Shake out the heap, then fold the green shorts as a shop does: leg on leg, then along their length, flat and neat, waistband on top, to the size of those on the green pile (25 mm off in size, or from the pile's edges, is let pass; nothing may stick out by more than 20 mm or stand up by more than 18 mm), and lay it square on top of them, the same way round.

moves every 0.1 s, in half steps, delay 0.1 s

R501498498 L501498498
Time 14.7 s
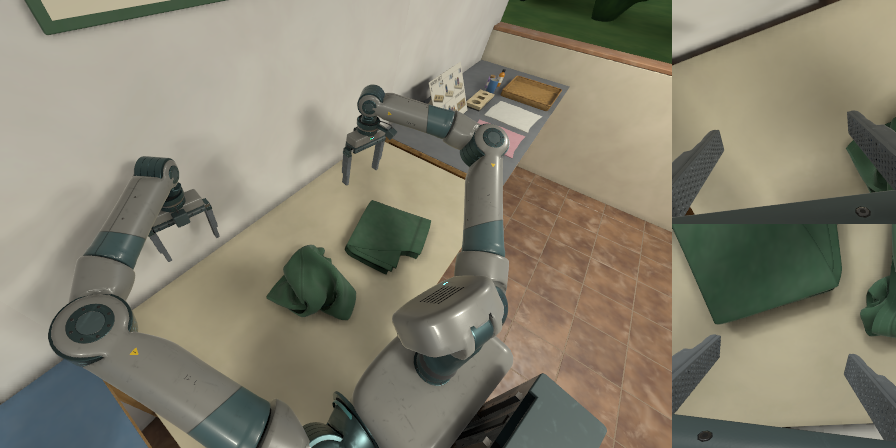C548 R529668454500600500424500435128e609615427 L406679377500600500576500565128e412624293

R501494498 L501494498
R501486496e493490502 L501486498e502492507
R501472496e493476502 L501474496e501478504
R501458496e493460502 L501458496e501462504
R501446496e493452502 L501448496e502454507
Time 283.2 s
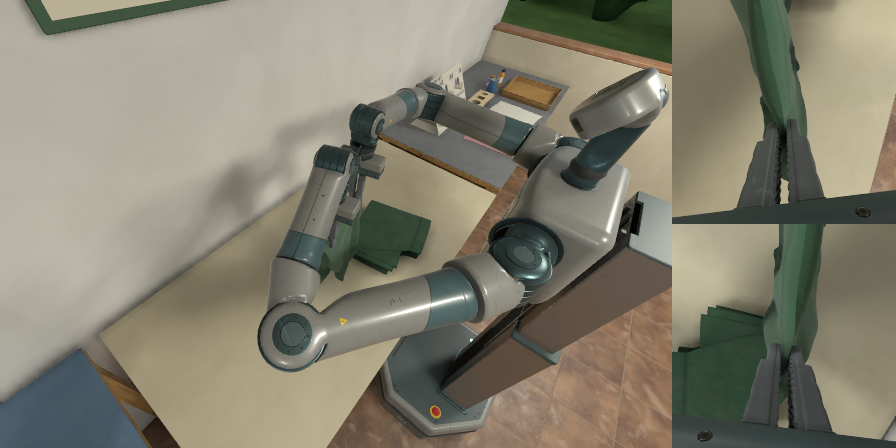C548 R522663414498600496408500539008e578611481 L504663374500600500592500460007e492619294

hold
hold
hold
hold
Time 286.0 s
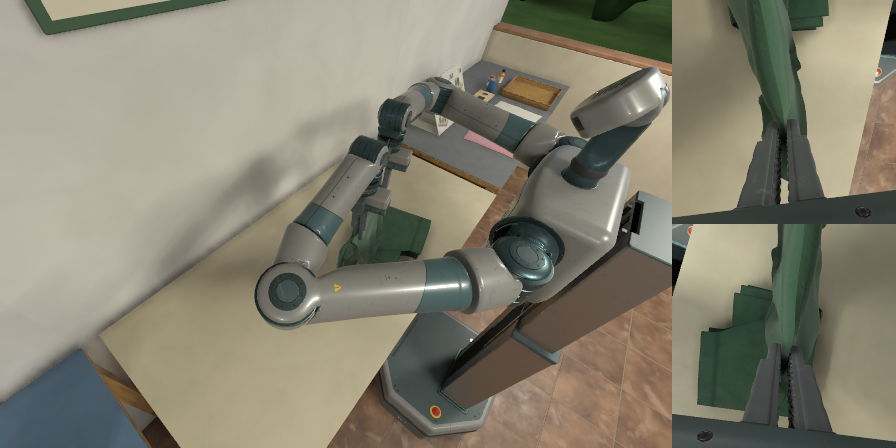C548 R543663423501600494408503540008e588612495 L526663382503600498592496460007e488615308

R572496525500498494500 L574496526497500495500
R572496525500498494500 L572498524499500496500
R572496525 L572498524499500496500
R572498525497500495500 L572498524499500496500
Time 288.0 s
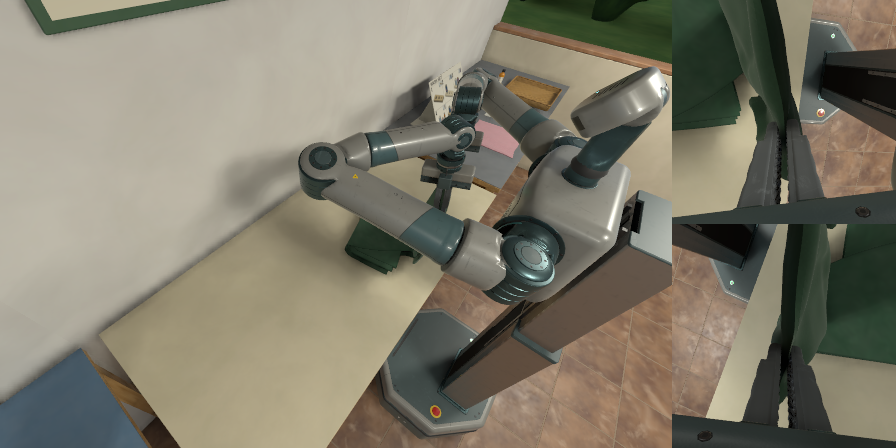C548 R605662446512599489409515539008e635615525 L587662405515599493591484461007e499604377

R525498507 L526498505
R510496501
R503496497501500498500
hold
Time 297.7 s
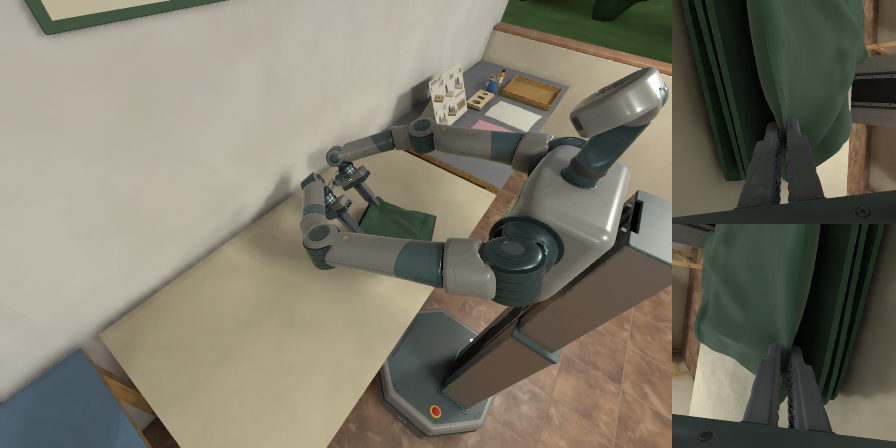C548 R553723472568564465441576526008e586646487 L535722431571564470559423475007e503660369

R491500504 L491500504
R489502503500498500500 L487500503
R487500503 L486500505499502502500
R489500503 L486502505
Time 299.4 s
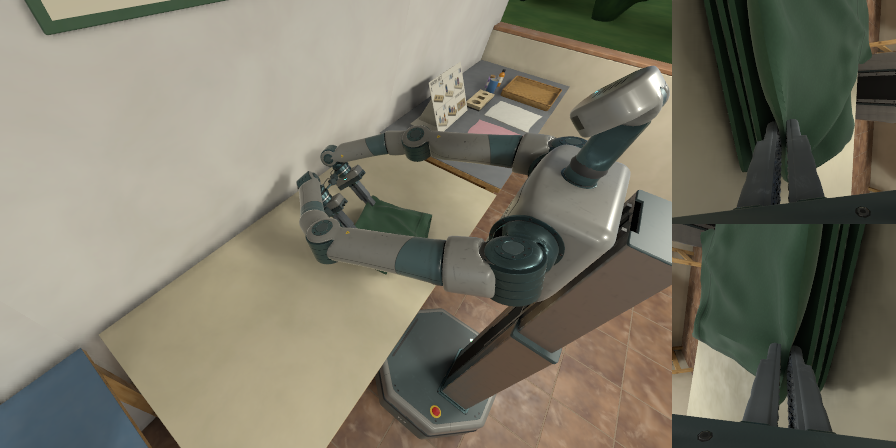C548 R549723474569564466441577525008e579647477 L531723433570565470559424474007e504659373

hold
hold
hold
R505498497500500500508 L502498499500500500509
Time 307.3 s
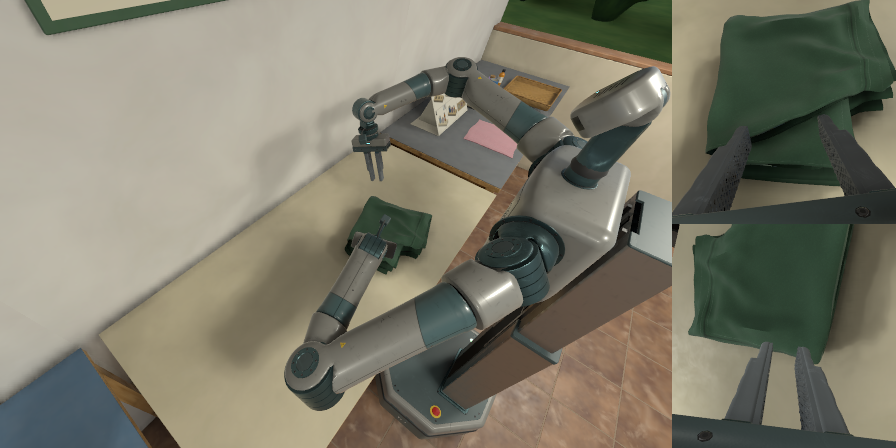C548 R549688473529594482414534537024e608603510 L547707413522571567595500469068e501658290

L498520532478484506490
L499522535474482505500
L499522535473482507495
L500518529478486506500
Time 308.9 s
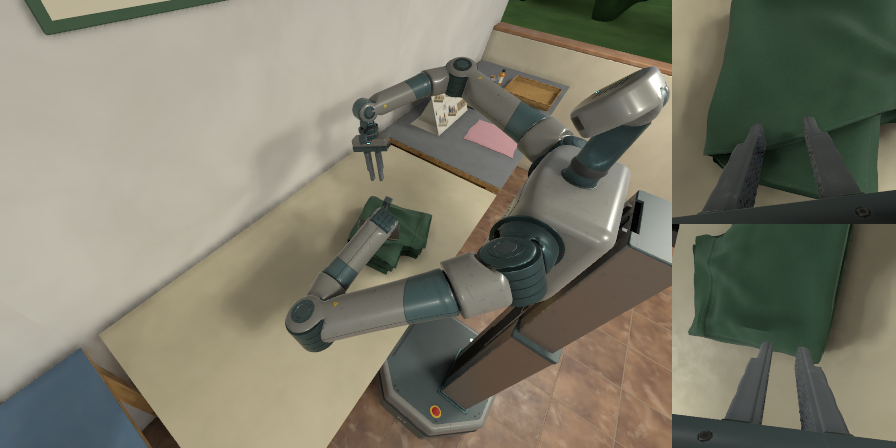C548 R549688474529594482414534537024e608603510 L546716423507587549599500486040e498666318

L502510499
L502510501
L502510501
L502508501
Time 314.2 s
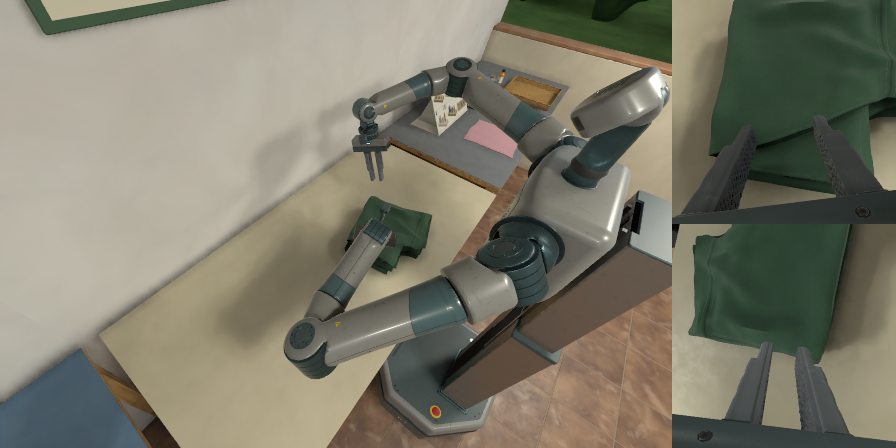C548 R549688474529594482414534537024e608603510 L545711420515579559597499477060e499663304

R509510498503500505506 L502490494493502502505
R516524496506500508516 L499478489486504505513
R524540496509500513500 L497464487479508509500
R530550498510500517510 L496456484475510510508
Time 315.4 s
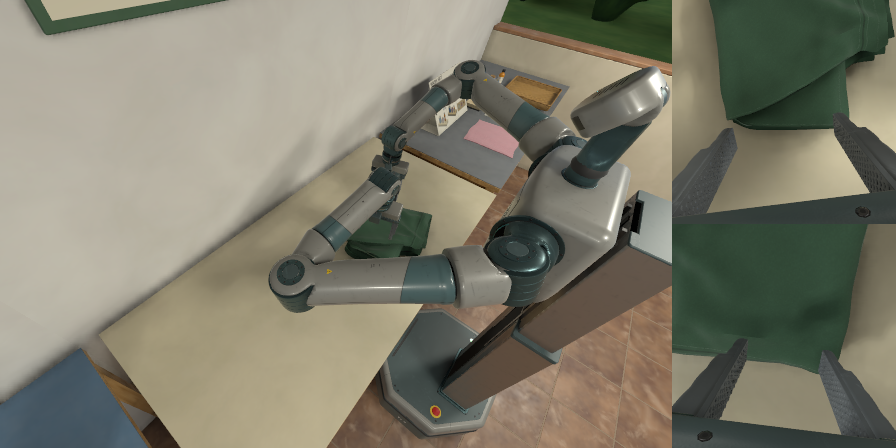C548 R560711472504600498408505540074e620607518 L542691412508598520593501463100e489641329

R513518497 L498480491488504505500
hold
R502500499
L501498498
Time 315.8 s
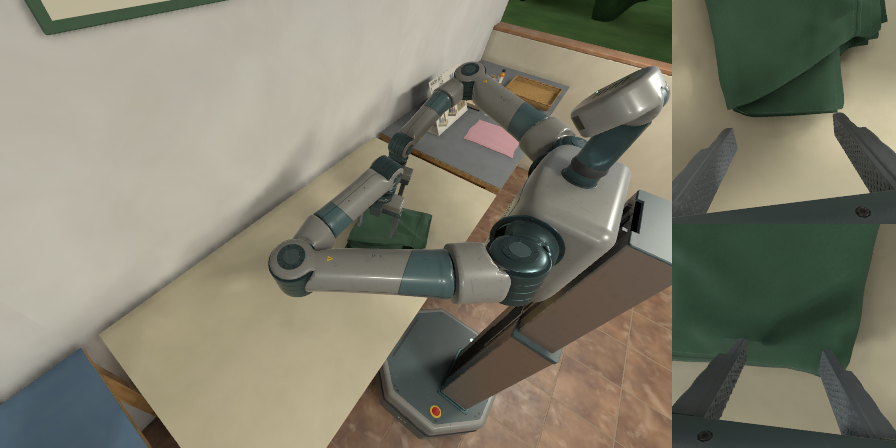C548 R562714472500600500408500540074e622609519 L542688410505599513592500460100e488636335

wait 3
R502498501
hold
hold
R500500500
R498504499
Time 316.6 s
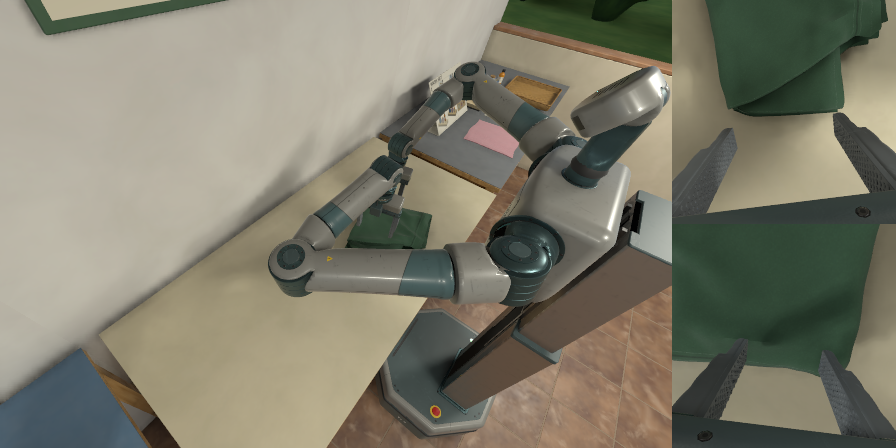C548 R562714472500600500408500540074e622609519 L542688410505599513592500460100e488636335

R496508499
R494510498
R494512498
R498512499
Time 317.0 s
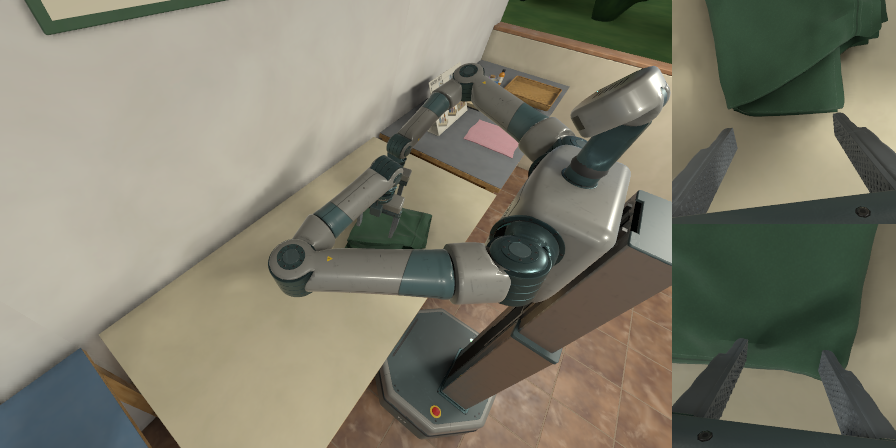C548 R561716472500600500408500540074e621610519 L542688410505599513592500460100e488636335

R501510498
R502510499
R502508499
R502510499
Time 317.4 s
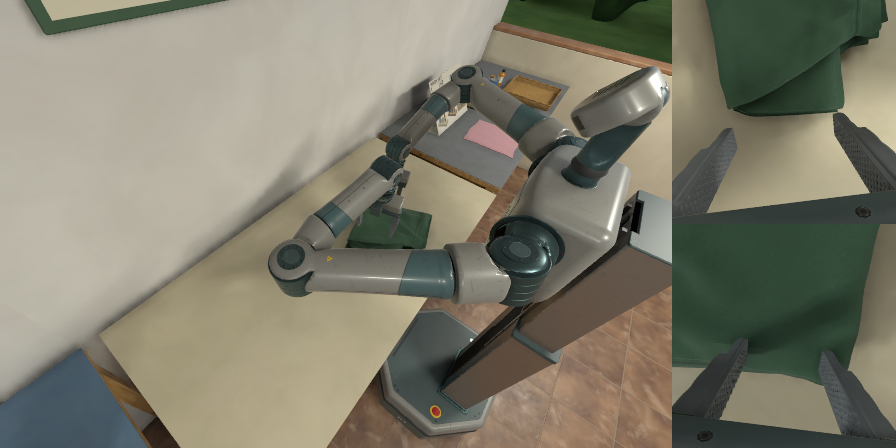C548 R561718472500600500408500540074e620611519 L542688410505599513592500460100e488636335

R500508500
R501510498
R501508498
R502510499
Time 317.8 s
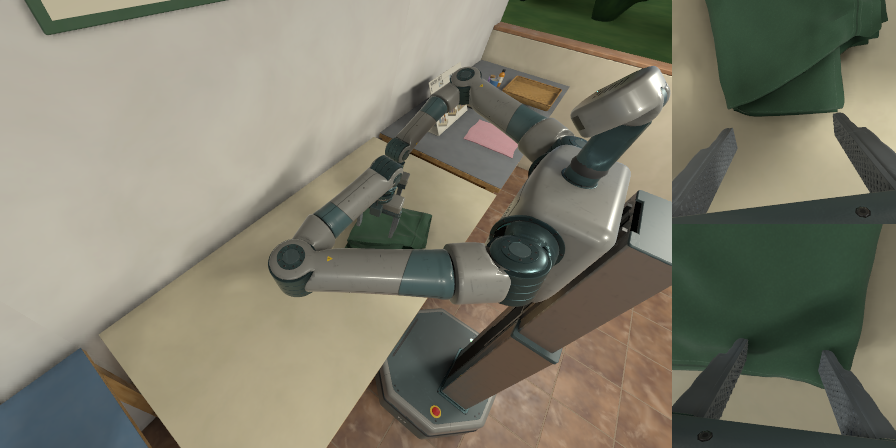C548 R561720472500600500408500540074e620613519 L542688410505599513592500460100e488636335

R502510501
R502510501
R502510499
R502510499
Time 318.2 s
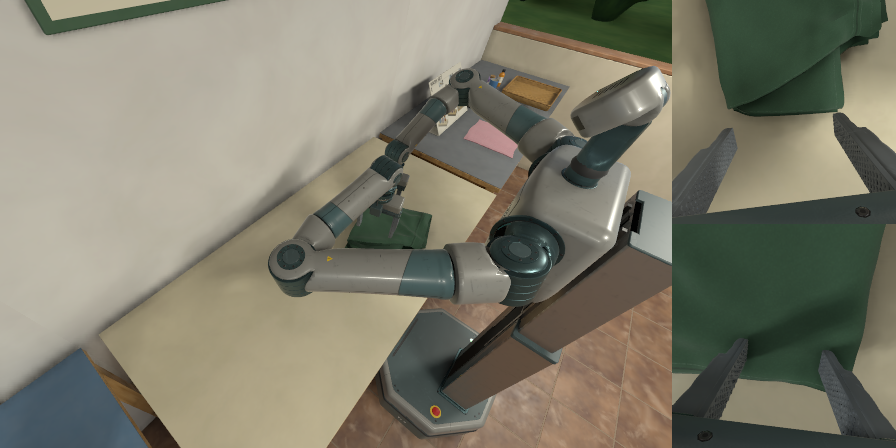C548 R560722472500600500408500540074e619614518 L542688410505599513592500460100e488636335

R502510499
R502510499
R502510499
R502512499
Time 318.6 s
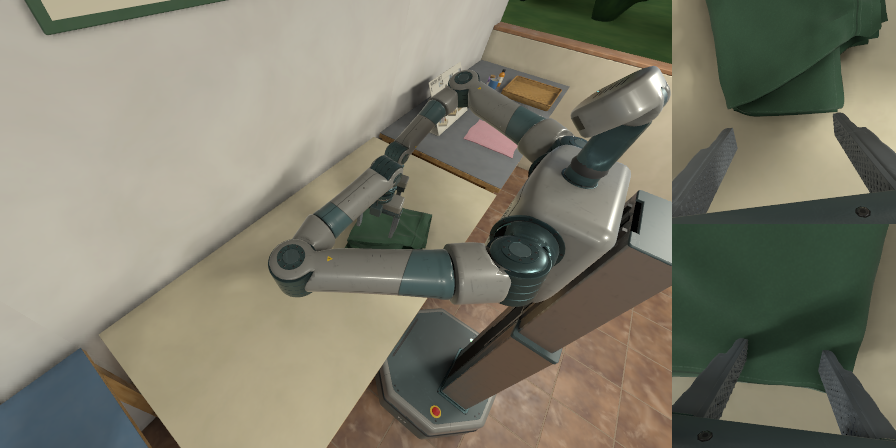C548 R560724472500600500408500540074e619616518 L542688410505599513592500460100e488636335

R502498499
hold
hold
hold
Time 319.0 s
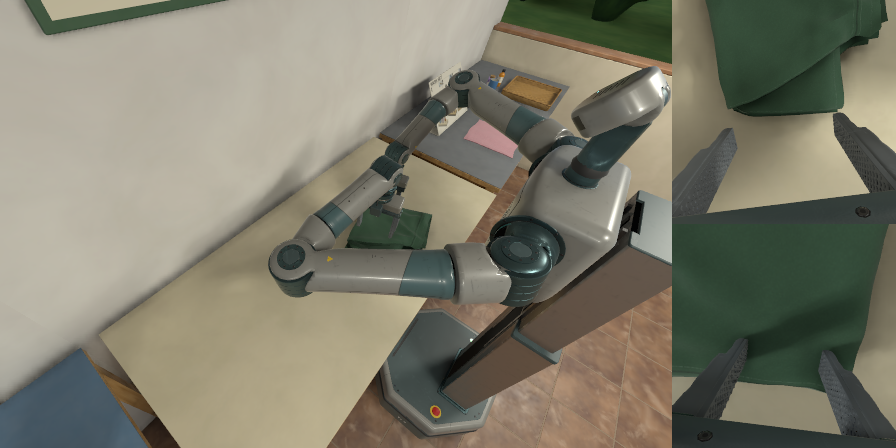C548 R560723472500600500408500540074e619616518 L542688410505599513592500460100e488636335

hold
hold
hold
R502502499
R502504499
hold
R502506499
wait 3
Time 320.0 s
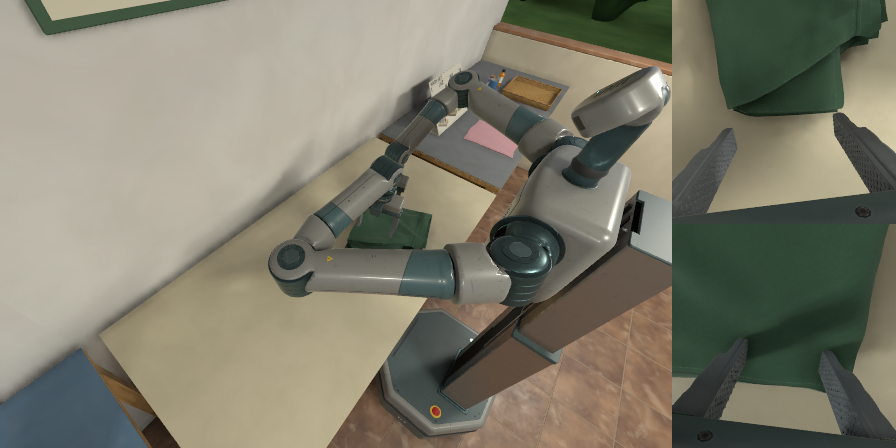C548 R560724472500600500408499540074e619616518 L542688410505599513592500460100e488636335

hold
R502506499
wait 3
R502490499
R504480499
R505464497
R505452495498500499508
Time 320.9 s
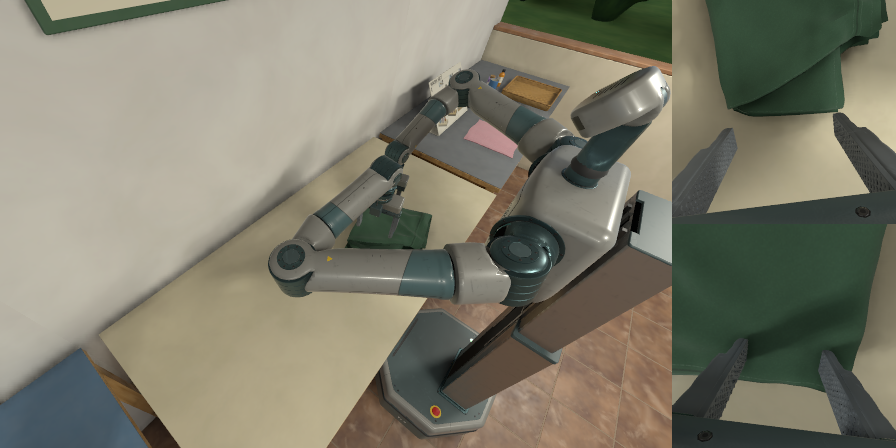C548 R561722472500600500408500540074e619615519 L542688410505599513592500460100e488636335

R505442495
R507440496500500500508
R510440494
R510442492500500500508e507462498
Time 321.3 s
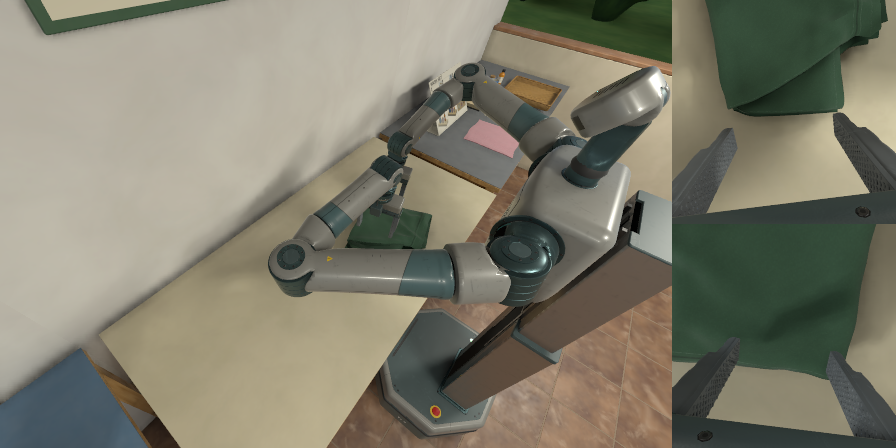C548 R561712471500600500408500540090e622610519 L542688410505599513592500460100e488636335

R513444491
R515444490501500498508
R520444487
R520444487500500500504
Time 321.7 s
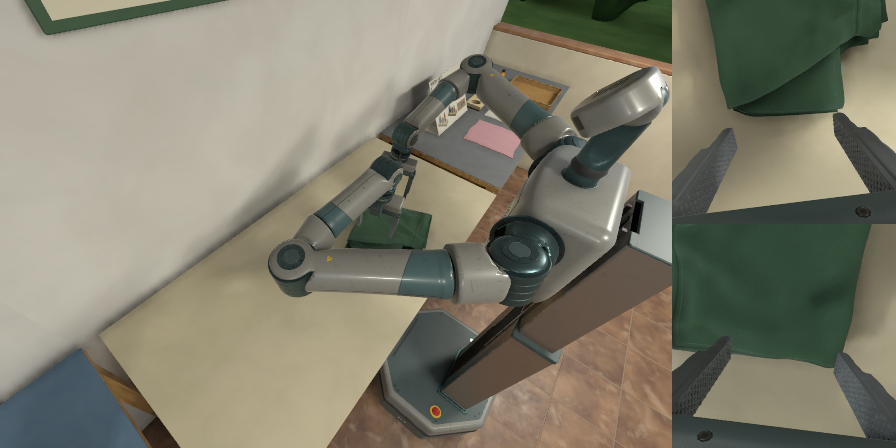C548 R563702470500600500408500539106e624603519 L542688410505599513592500460100e488636335

R518454488
R515464492
R510480492
hold
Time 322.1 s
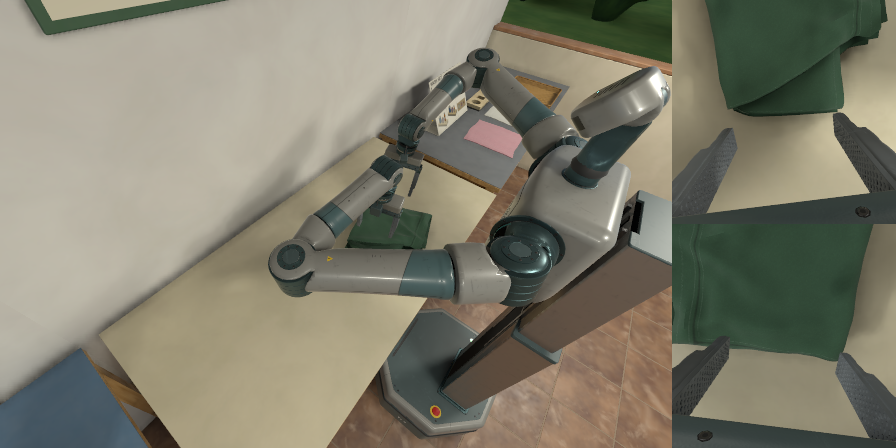C548 R566694468500600500408500540110e627598520 L542688410505599513592500460100e488636335

hold
hold
R507488512500500500503 L492492483500500500504
R516476527500500500506 L480484466500500500510
R524462544 L465474445
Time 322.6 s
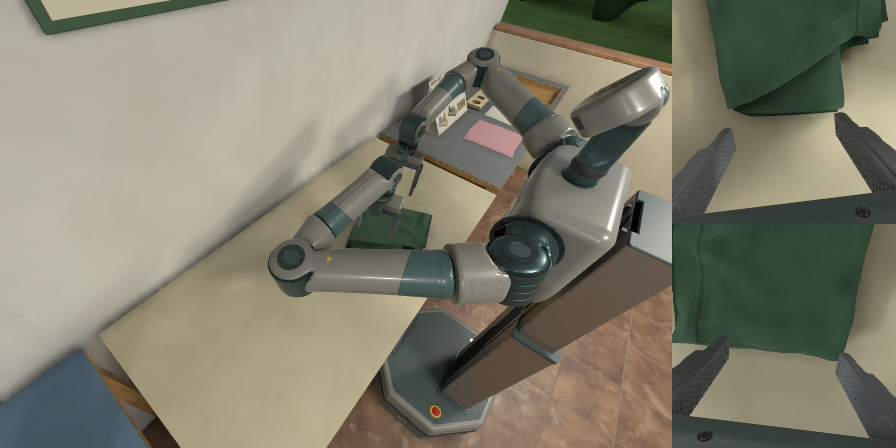C548 R567694468500600500408500539113e628597520 L541688410505599513592500460104e488636334

R528454551500500500504e557476513 L458468433500500500506
R530450558 L453464427
R531448560501500498503 L452464425500500500506
R531448560 L452464425
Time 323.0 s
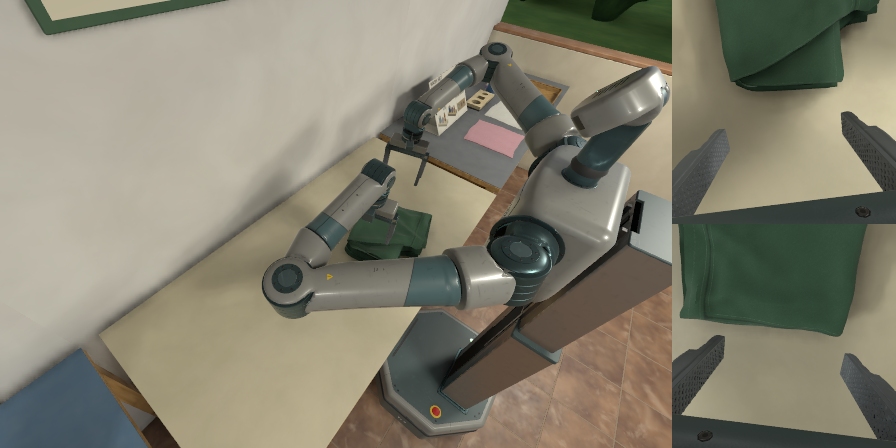C548 R571686477500600500408500539120e638593523 L534683399505599514592500460116e487632319

R530450558 L451466427498500499503
R526458550 L459470437
R521468539 L469476452
R513480522 L483486473
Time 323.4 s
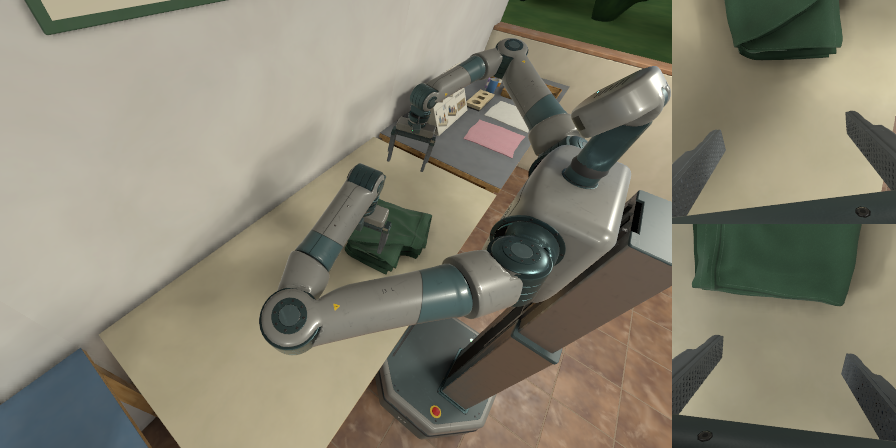C548 R576678487500600500408500539123e650591525 L525677386506599513592500460125e490627300

hold
hold
hold
hold
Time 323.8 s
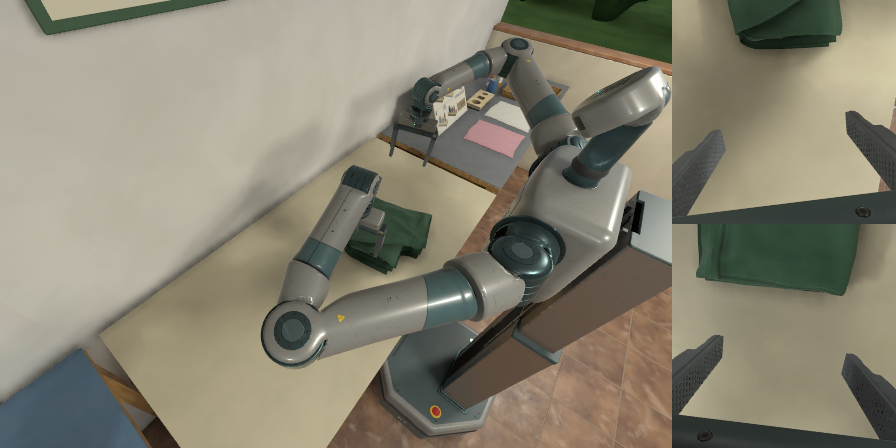C548 R577675490501600500408501539123e653590525 L523675383506599513592500460125e492626296

hold
hold
hold
hold
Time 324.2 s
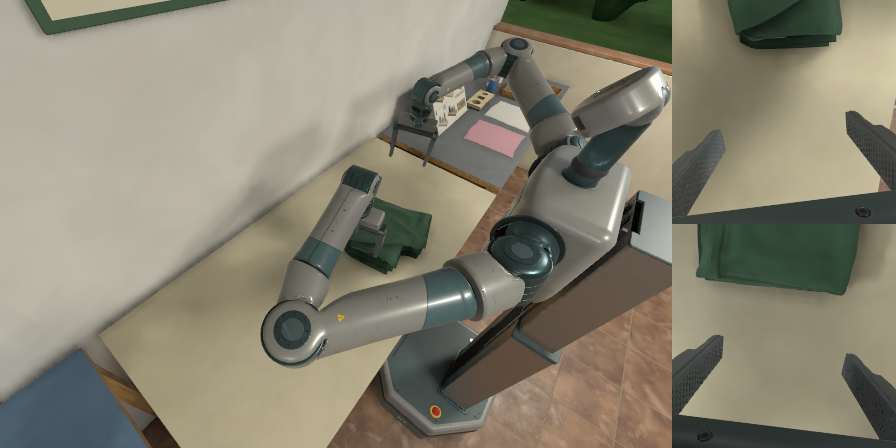C548 R577675490501600500408501539123e652590525 L523675383506599513592500460125e492626296

hold
hold
hold
hold
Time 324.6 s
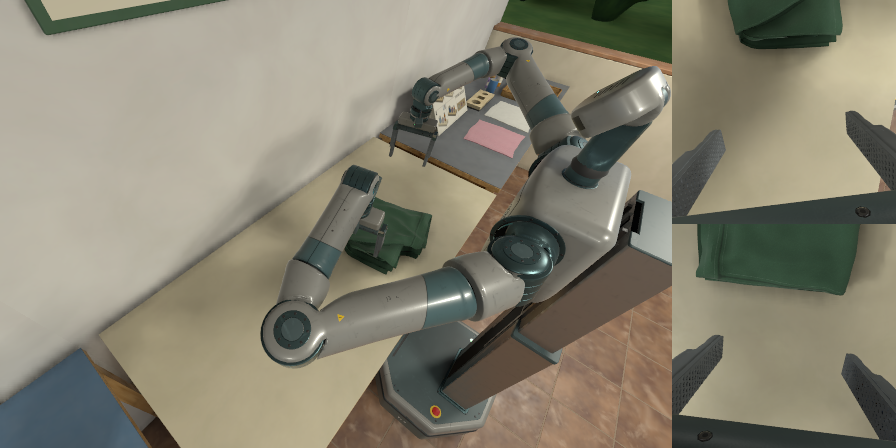C548 R577675490501600500408501539123e652590525 L523676383506599513592500460125e492626296

done
